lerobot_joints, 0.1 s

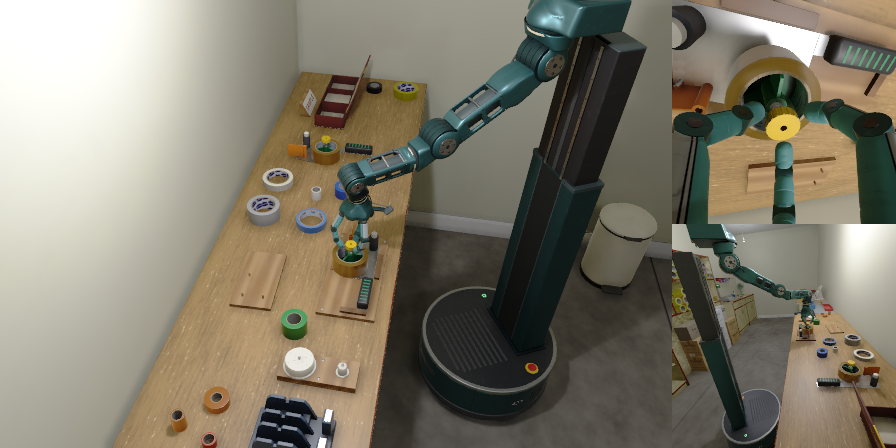R joints -7 52 33 -15 -105 -39, 620 61 106, 19 18 -96, 69 68 26, 42, tips 0 -29 153, 26 15 152, -25 14 152. Torso joints 811. Base. Camera 1043 1261 1290, -23 -72 -66, -96 29 1
{"j1.pos": -7.0, "j2.pos": 52.3, "j3.pos": 32.8, "j4.pos": -15.3, "j5.pos": -104.6, "j6.pos": -38.7, "grip.pos": 28, "thumb_x.pos": 0.0, "thumb_y.pos": -29.1, "thumb_z.pos": 152.6, "index_x.pos": 25.7, "index_y.pos": 14.8, "index_z.pos": 152.0, "middle_x.pos": -25.0, "middle_y.pos": 14.4, "middle_z.pos": 152.3, "t1.pos": 810.9, "forward.pos": 0.0, "left.pos": 0.0, "turn_left.pos": 0.0}

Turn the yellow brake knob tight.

{"j1.pos": -7.3, "j2.pos": 51.1, "j3.pos": 35.1, "j4.pos": -22.5, "j5.pos": -96.5, "j6.pos": -65.7, "grip.pos": 29, "thumb_x.pos": 0.0, "thumb_y.pos": -29.3, "thumb_z.pos": 152.7, "index_x.pos": 25.9, "index_y.pos": 15.1, "index_z.pos": 152.1, "middle_x.pos": -25.2, "middle_y.pos": 14.7, "middle_z.pos": 152.4, "t1.pos": 810.9, "forward.pos": 0.1, "left.pos": 0.0, "turn_left.pos": 0.0}
